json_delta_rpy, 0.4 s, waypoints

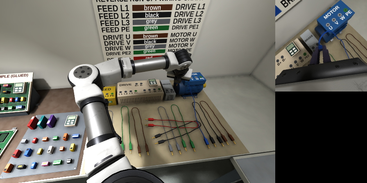R 772 -289 177, 45 -29 -84, -47 -88 5, 11. Base. Head -6 43. Camera 252 -8 608, 72 -7 -69, -10 -100 0

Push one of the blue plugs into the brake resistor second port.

{"arm": {"position": {"x": 39.6, "y": 6.7, "z": -26.0}, "rotation": {"roll": -3.5, "pitch": -12.0, "yaw": -2.3}, "grip": 0.00}}
